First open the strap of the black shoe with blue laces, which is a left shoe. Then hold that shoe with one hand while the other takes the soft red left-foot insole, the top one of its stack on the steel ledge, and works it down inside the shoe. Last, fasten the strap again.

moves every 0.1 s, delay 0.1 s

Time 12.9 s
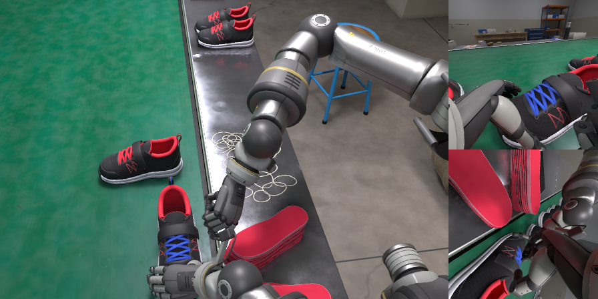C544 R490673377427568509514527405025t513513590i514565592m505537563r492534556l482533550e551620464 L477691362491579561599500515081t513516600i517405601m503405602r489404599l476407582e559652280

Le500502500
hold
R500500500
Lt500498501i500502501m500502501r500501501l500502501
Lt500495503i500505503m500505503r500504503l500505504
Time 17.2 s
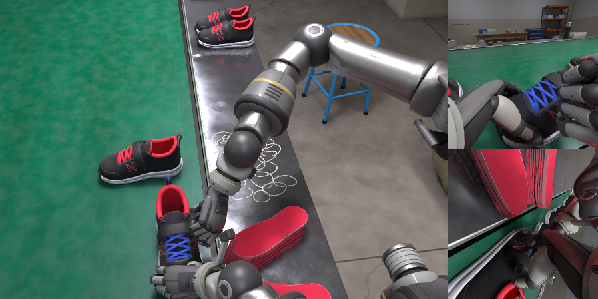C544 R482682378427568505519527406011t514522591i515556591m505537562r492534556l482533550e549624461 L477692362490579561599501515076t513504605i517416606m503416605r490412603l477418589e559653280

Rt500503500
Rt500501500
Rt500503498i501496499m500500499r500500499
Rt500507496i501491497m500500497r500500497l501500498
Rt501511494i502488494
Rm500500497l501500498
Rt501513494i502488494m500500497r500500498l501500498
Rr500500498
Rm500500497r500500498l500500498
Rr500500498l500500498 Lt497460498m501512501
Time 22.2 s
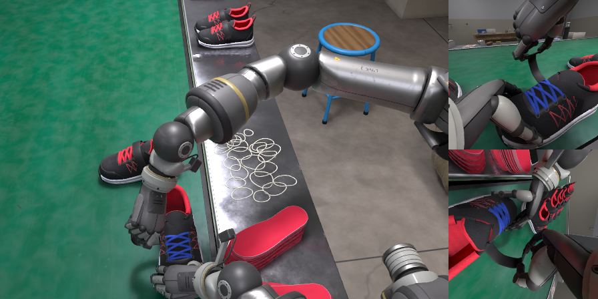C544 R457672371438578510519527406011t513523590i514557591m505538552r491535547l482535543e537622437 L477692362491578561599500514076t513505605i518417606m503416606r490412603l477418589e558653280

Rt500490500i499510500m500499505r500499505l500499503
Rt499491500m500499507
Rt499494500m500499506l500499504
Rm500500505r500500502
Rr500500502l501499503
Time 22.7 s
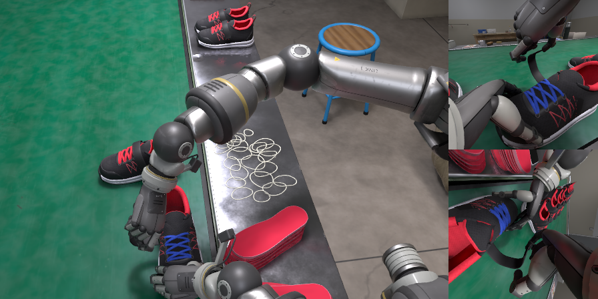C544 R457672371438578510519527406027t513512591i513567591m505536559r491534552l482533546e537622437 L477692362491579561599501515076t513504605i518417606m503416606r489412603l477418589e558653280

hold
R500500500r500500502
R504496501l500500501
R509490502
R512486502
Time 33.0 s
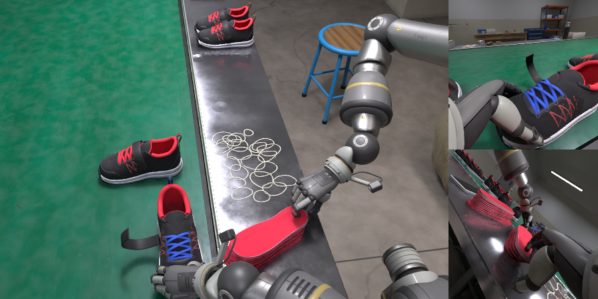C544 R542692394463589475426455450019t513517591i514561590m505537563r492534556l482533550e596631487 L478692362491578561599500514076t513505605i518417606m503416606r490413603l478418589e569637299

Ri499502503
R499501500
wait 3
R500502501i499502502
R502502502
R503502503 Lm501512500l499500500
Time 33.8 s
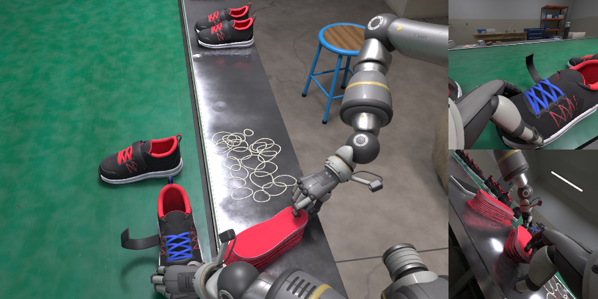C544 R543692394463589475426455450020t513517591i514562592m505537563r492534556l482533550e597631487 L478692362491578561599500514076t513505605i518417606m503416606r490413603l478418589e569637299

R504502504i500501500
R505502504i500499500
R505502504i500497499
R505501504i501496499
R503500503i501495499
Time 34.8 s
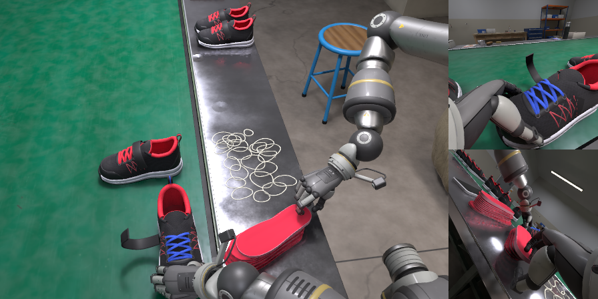C544 R544691395463590475426456450019t513517591i514560591m505537563r492534556l482533550e598630488 L477692362491578561599500514076t513505605i518417606m504416606r490413603l477419589e569637299

R493501495i500501500
R497501498i499502501
Ri499503501
Ri499503501
Ri499503501
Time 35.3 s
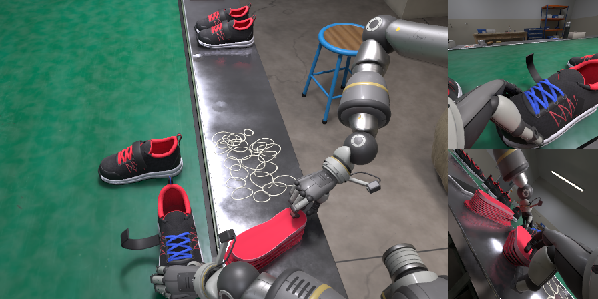C544 R541691393463590475426456450019t513517591i514560591m505537563r492534556l482533550e596631486 L477692362491578561599500514076t513505605i518417606m504416606r490413603l477418589e569637299

Rt501504500i500497501
R500500501t501505500
R501499501i501496501
R502498501t500503500i500495500
R502497501i501495500
R501497502t500502500i501494500
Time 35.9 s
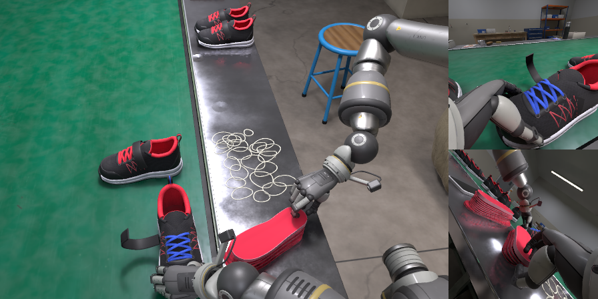C544 R541691393463590475426456450013t514522591i514558592m505537563r492534556l482533550e596631487 L477692362491578561599500514076t513505605i518417606m504416606r490413603l477418589e569637299

R501497501t500502500i501494500
R501498500t500503500i500494500
R501499500t500503500i500494500
R500499500t500503500i500494500
Rt500503500i501494500
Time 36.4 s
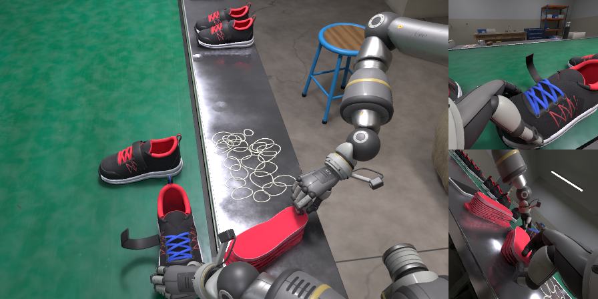C544 R542689394463590475426456450005t514525591i515549592m505537563r492534556l482533550e597630487 L477692362491578561599500514076t513505605i518417606m504416606r490413603l477418589e569637299

Rt500503500i501494499
Rt500504499i501494498
Rt500505499i501495498 Lm499512500l501500500
Rt500505499i501495498
Rt500506500
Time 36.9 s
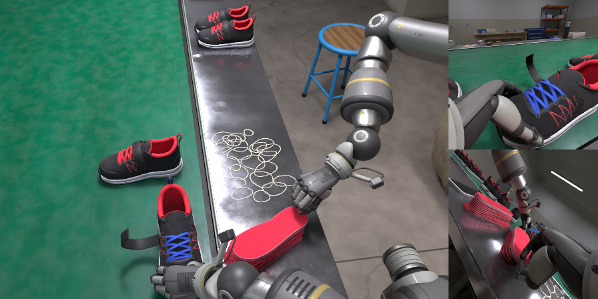C544 R542689394463590475426456450000t514529591i516542592m505536562r492534556l482533550e597630487 L477692362491578561599500514076t513505605i518417606m504416606r490413603l477418589e569637299

Rt500506499 Ll500499500
Rt500506499
Rt501506499
Rt501506499
Rt500506499
Rt500507498
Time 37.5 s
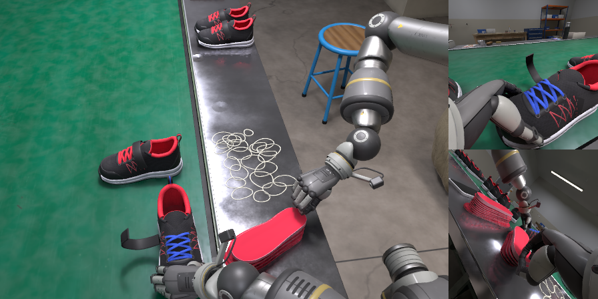C544 R542689394463590475426456450000t514534592i517542592m505537563r492534556l482533550e597630487 L477692362491578561599500514076t513505605i518417606m504416606r490413603l478418589e569637299

Rt501504497l500500499
Rt502508495i501492495m500500498r500500498l500500498
Rt503511492i502489491m500500497
Rt503512492i502488491r500500497l501500498
Rm500500497l501500498
Rr500500498
Rm500500497r500500498l500500498
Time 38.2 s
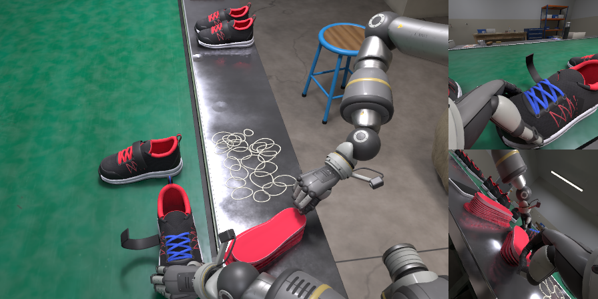C544 R542689394463590475426456450000t513535591i516542592m505537558r492534552l483533547e597630487 L477692362491578561599500514076t513505605i518417606m504416606r490413603l478418589e569637299

Rr500500498l500500498
Rm500500497r500500498
Rr500500498l500501498
Rm500500498r500500498
Rm500500498r500501498
Rm500501498l500501499
Rr500501499
Rr500501499l500501499
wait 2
Rr499501499
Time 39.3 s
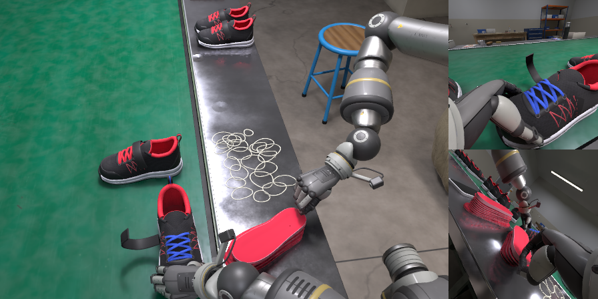C544 R542689394463590475426456450000t513535591i516542592m505538553r491536547l482535543e597630487 L477692362491578561599500514076t513505605i518417606m504416606r490413603l478418589e569637299

hold
Lm500512500l499500500
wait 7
Rt503510494i502490493
R500500500t501501498i500500497m500499503r500500501l501499502
Rt500489500i498513499m500498506r501498506l500499504
R499499500500499500500t501484499i498518500m500499506r500498505l501498507
R497500499501495500500t500484500i498517501r500499503
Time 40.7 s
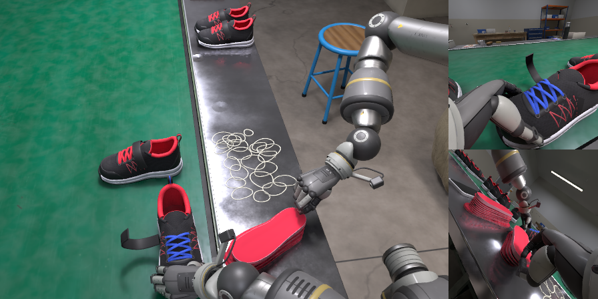C544 R542689394463590475426456450000t514530591i515549591m505536557r492535550l482534546e597630487 L477692362491578561599500514076t513505605i518417606m504416606r490413603l477418589e569637299

R495501498501493500500t500489500m500501504r500500502
R495501498500495499500t500495500l500500501
R496501498r500500502
R498503499m500500501r500500502
R498505499
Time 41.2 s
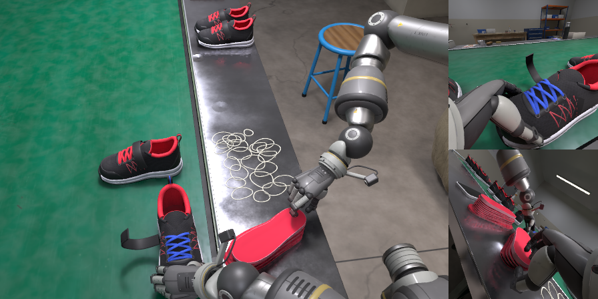C544 R540689393466590473429457444020t514517590i514562592m505537562r492534554l482533550e596629487 L477692362491578561599500514076t513505605i518417606m504416606r490413603l477418589e569637299

R499506499
R500505500
R500505500
R500505500
R500504500
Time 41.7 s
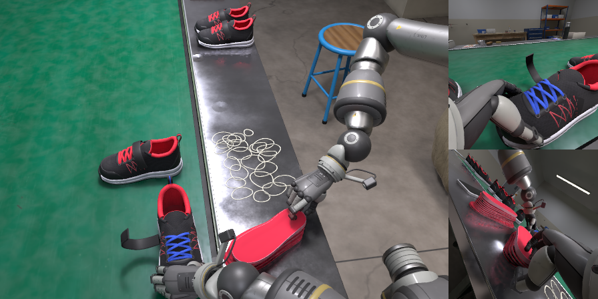C544 R540692393466590473430456444020t514517590i514562591m505537562r492534555l482533550e596630487 L477692362491578561599500514076t513505605i518417606m504416606r490413603l477418589e569637299

R500504500
hold
Ri500499501
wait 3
Ri499501502
hold
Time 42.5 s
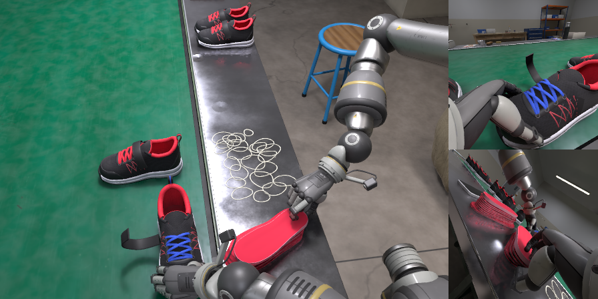C544 R541692392466590473430456444019t514517590i514560590m505537562r492534555l482533550e596631486 L478692362491578561599500514076t513505605i518417606m504416606r490413603l477418589e569637299

Ri499502503
Ri499503503
hold
Ri499503502
Ri499503502
Ri499503502
hold
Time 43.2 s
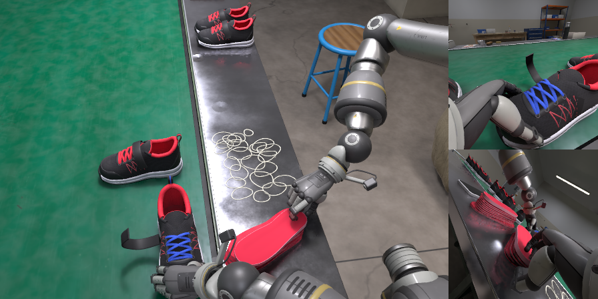C544 R541692392466590473430456444020t514517590i514562592m505537562r492534555l482533550e596631487 L478692362491578561599500514076t513505605i518417606m504416606r490413603l477418589e569637299

hold
hold
hold
hold
hold
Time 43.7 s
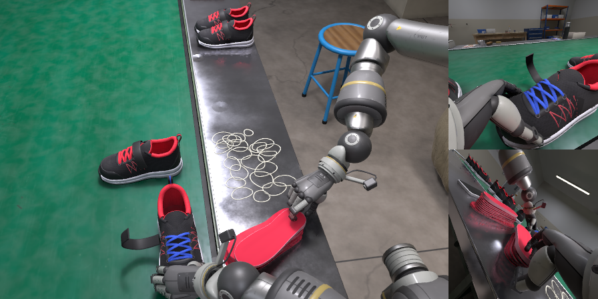C544 R541692393466590473430456444020t514517590i513563592m505537562r492534555l482533550e596631486 L478692362491578561599500514076t513505605i518417606m504416606r490413603l477418589e569637299

hold
Ri500500501 Lr499504501l501499499
Ri500499500
hold
hold
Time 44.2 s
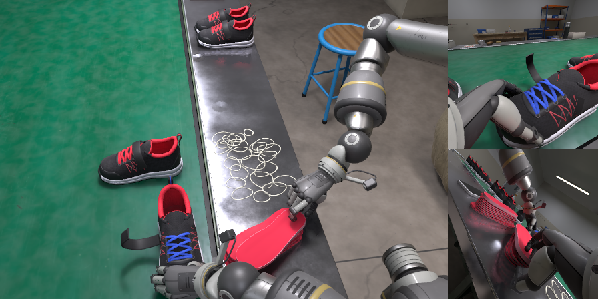C544 R541692392466590473430456444021t514517590i513564592m505537562r492534555l482533550e596631486 L478692362491578561599500514076t513505605i518417606m504416606r489413603l478419589e569637299

hold
Ri500499500
hold
Ri500498500 Lr501504501l499499500
Ri500498501
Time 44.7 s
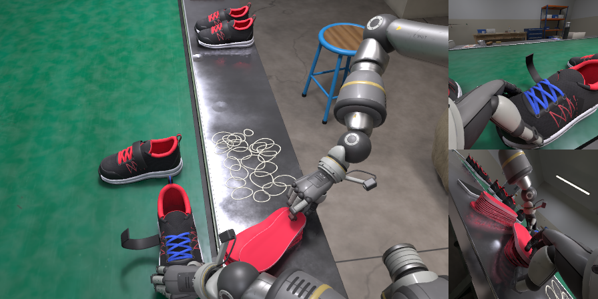C544 R540692393466590473430456444021t514517590i514563591m505537562r492534555l482533550e596631486 L478692362491578561599500514076t513505605i518417606m504416606r489413603l478419589e569637299

hold
Ll499498499
R501503503 Ll499502501
R503503504
R505503505
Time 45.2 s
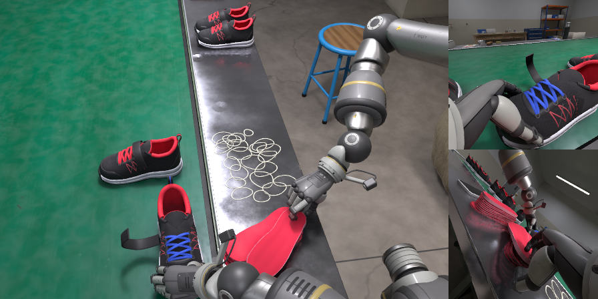C544 R541692393465590473430456444020t514517590i514562592m505537562r492534555l482533550e596631487 L477692362491578561599500514076t513505605i518417606m504416606r490413603l477418589e569637299

R505503505
R505503505i500497500 Ll501502501
R505502505
R503500504500500500500i500496499
R501498502499500502500
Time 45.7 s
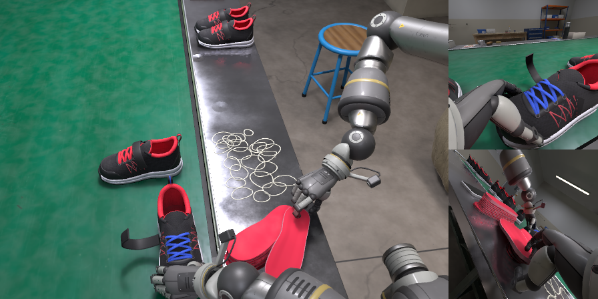C544 R543692395465590473430456444021t514517590i513564592m505537562r492534555l482533550e599629488 L477692362491578561599500514076t513505605i518417606m504416606r490413603l477419589e569637299

R500498501498500503500i501495499
R498498499496500505500i500497499
R495500497494500507500i500499500
R492502494494500508500i500502500
R491502493496500506500e494509494
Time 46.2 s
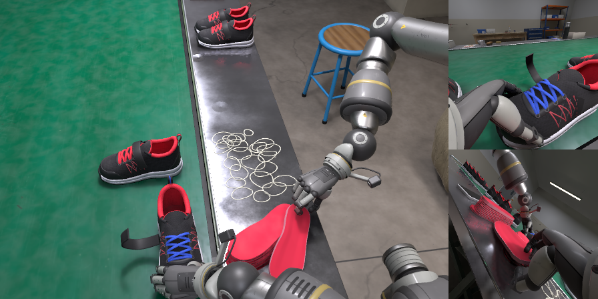C544 R542691395459585468434447447019t514517590i514560591m505537562r492534555l482533550e601631489 L477692362491578561599500514076t513505605i518417606m504416606r490413603l477419589e569637299

R492502494498500503500
R495501496
hold
hold
hold
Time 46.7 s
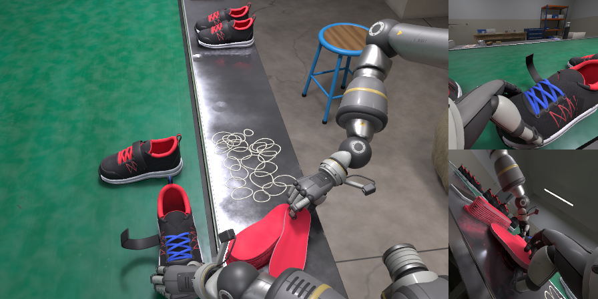C544 R539691392454581464437441449020t514517590i514562591m505537562r492534555l482533550e599634487 L477692362491579561599500514076t513505605i518417606m504416606r490413603l477419589e569637299

hold
Re506506501
Re510510501
Re510509500
R500500499e509508500
Re509509500
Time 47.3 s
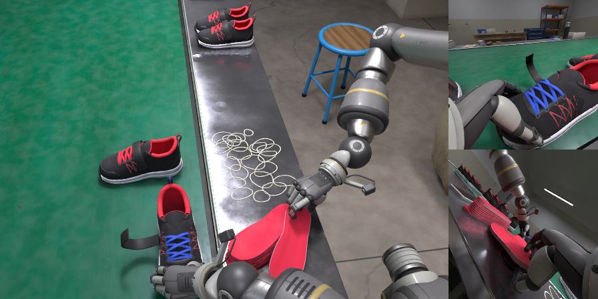C544 R539691392454581464437441449020t514517590i514562591m505537562r492534555l482533550e602637487 L477692362491579561599500514075t513505605i518417606m504416606r490413603l477419589e569637299

R500501500500498500500e508508500
R499501501500494500500e506501502
R499500501500490500500
R498499501500485500500
R498501500500482500500
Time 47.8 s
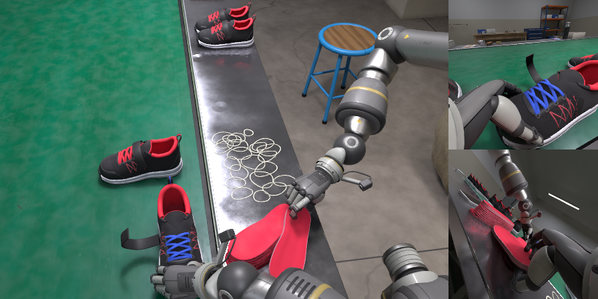C544 R539691392458581459443441442020t514517590i514562591m505537562r492534555l482533550e605639487 L477692362491579561599500514076t513505605i518417606m504416606r490413603l477419589e569636299

R498501500500481499500
R499501501500481499500
R499501502500482500500
R498500502500484500500
R498499501500487500500
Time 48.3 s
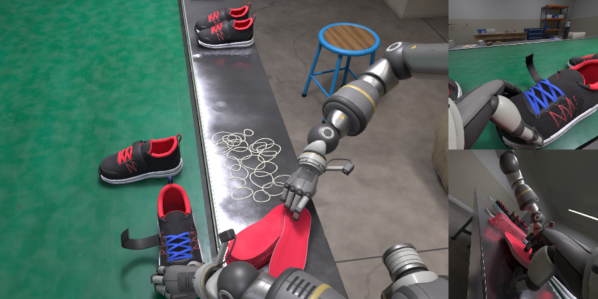C544 R539692393475581447466442426020t514517590i514562591m505537562r492534555l482533550e612648485 L477692362491579561599500514076t513505605i518417606m504416606r490413603l477419589e569637299

R499500500500491500500
hold
hold
R500500499
R500499499t500504500i500496500
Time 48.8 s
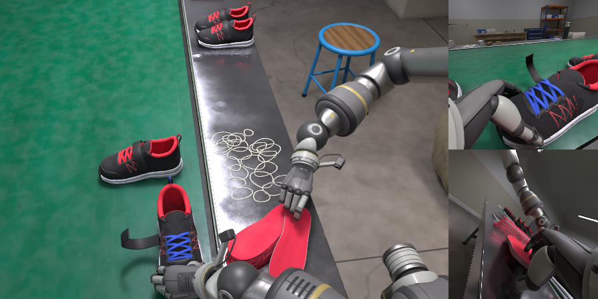C544 R539691393481581445474442423020t514517590i514562591m505537562r492534555l482533550e610651483 L477692362491579561599500514076t513505605i518417606m504416606r490413603l477419589e569637299

R500498499t500505500i500495500
R500498500501499499500
R500498500503500499500t500498500i501495500
R500497501504500499500i501495500
R501496501503500499500i501495500
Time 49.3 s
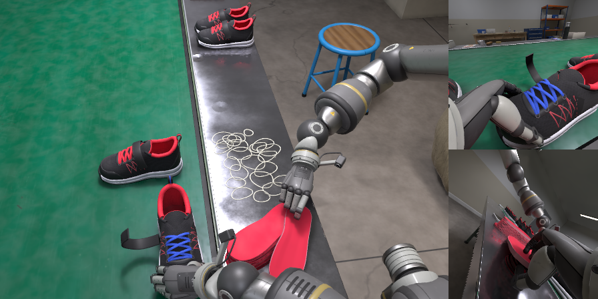C544 R539690392482583447474444421014t514519590i515556591m505537562r492534555l482533550e609649483 L477692362491578561599500514076t513505605i518417606m504416606r490413603l477419589e569637299

R500497501503500499500i500495500
Ri500495500
Ri500495500
Ri501495500
R500500500i501495500
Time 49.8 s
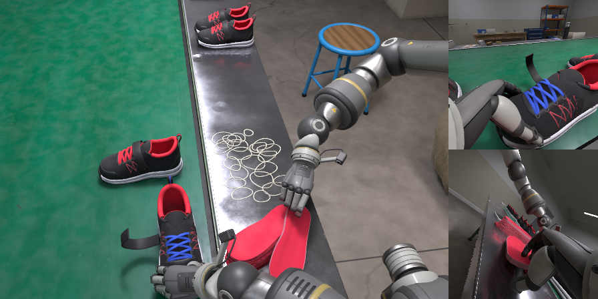C544 R539689393483585450473447419012t514517590i515548592m505537562r492534555l482533550e607646485 L477692362491578561599500514076t513505605i518417606m504416606r490413603l477419589e569637299

Ri501495500
Ri501495499
Ri501495499
Ri500495498
Rt500504499i500498498
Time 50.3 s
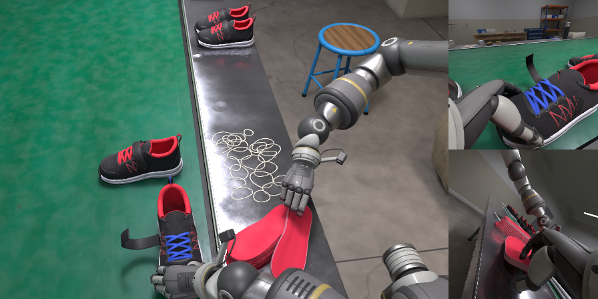C544 R539689393483585450473447419009t514517590i517542592m505537562r492534555l482533550e607646485 L477692362491578561599500514076t513505605i518417606m504416606r490413603l477419589e569637299

Rt501509498i501495496m500500498r500500498l500500498
Rt501512497i502492494m500500497 Lt498460498r500503501l501502501
Rt501510497i502491494r500500498l501500498
Rt501509497i502490494m500500497r500500498l501501498
Rr500500498
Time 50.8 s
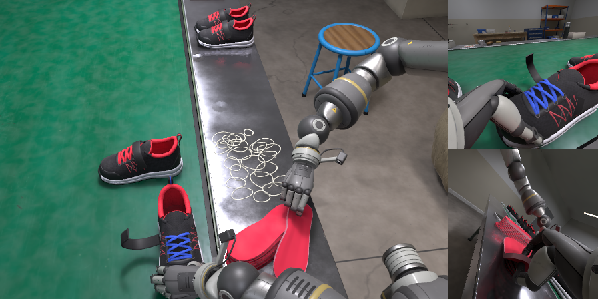C544 R539689393483585450473447419001t514525590i516541590m506537559r492534553l482533548e607646485 L477692362491578561599500514076t513505605i518417606m504416606r490413603l477419589e569637299

Rt501508496m500500497r500500498l500500498
R499497499t501509496r500500498l500500498
R499491497498501501500m500500497r500500498
R499484496497503501500r500500498l500500498
R498477494496504501500m500500498r500501498
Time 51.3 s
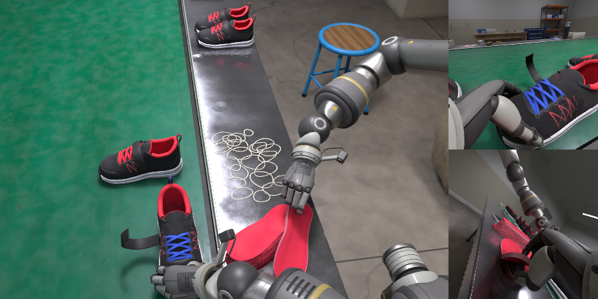C544 R539686392481584449473446421001t514525591i516541591m506537555r492534550l482534545e607645485 L477692362491578561599500514076t513505605i518417606m504416606r490413603l477419589e569637299

R497472492495506502500m500500498l500501498
R497469489495510503500m500501498r500501499
R497476490496511502500t502509495r500501499
R497486493497507501500
R498491496498504501500l500501500
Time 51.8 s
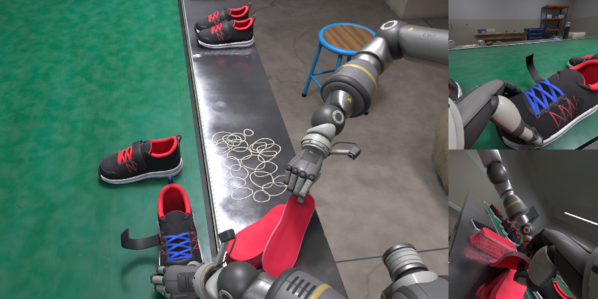C544 R538672387471579446464439430001t513526591i516541592m506538553r492536548l482535543e604636488 L477692362491578561599500514076t513505605i518417606m504416606r489413603l477419589e569636299

R500491494497503501500e486477502
R501490492497502501500e483474501
R499492496498503501500e485475500
R498495500499505500500e489479500
R497495500500505500500
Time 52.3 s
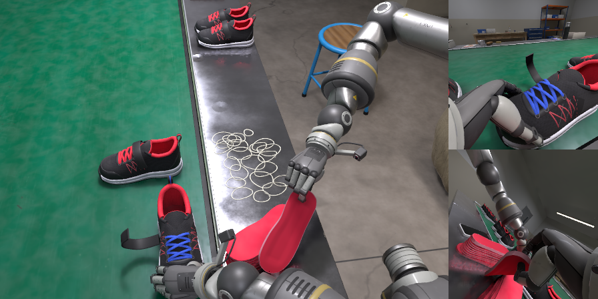C544 R537667385466576445461435435001t513526590i516541592m506538553r492536547l482535543e597624489 L477692362491578561599500514076t513505605i518417606m504416606r489413603l477419589e569637299

R498494498500504500500
R497490495499506501500 Lt500460498i499523501r500503500
R493483490498512501500
R489478487499516501500
R486477487500518500500
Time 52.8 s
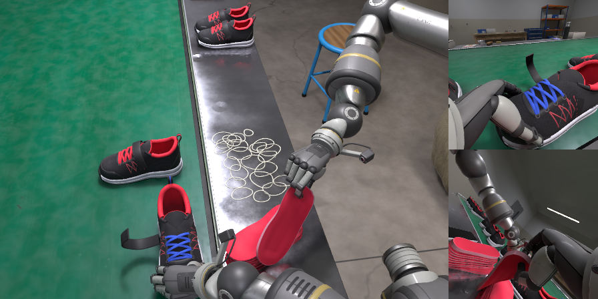C544 R534660382456574449452433443001t513526590i516541592m506538553r492536547l482535543e592618488 L477692362491578561599500514076t513505605i518418606m504417606r489413602l477419589e569637299

R485477488501518499500
R486478489502516497500e473487482
R487480491504512494500e475480482 Lr501504501
R488482493507507490500
R489483495510502486500
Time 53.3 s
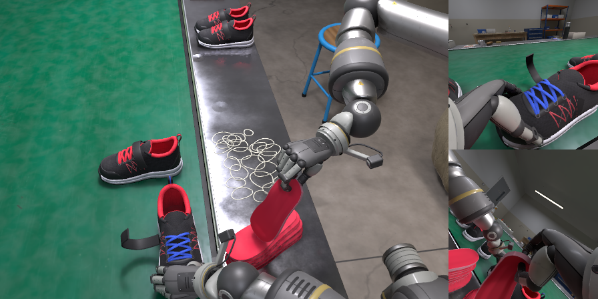C544 R527648376449580467434439456001t512526590i516541591m506538553r492536547l482535543e579611479 L477692362491578561599500514076t513505605i518418606m504417606r490413602l477419589e569637299

R490483497510500484500
R489484498510499484500
R484485500510496486500t503509495
R478486503509493488500e497467488
R470489508507489491500e499471489
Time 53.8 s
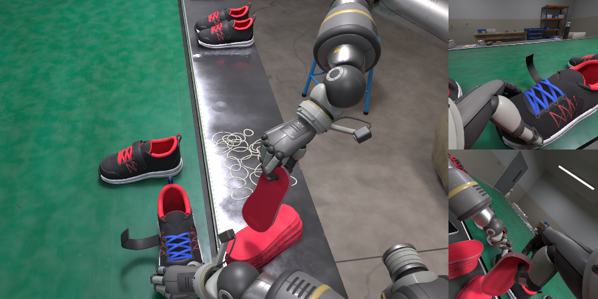C544 R520640376473595483423469444001t513526591i516541591m506538553r492536547l482535543e573593472 L477692362491578561599500514076t513505605i518418606m504417606r490413603l477419589e569637299

R463491511506485493500e497478488
R462492512506485495500
R463492511505486496500e488504488
R463492512506485495500e484517488
R461493514506483495500e479519481
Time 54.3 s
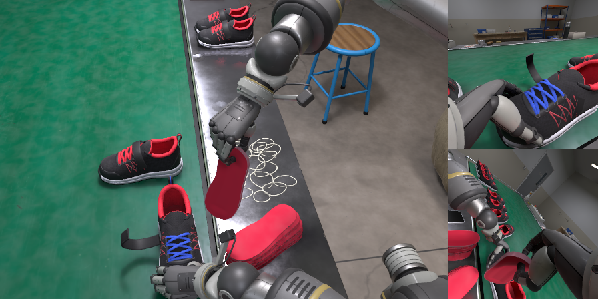C544 R500635382488599490438485423001t514526591i516541591m506538552r492536547l482535543e570584466 L477692362491579561599500514076t513505605i518418606m504417606r490413603l477419589e569637299

R460492513506483495500
R461492512506484495500
R465492510505486496500
R472494509504489498500
R482497506503493499500 Lt501460498l499501501
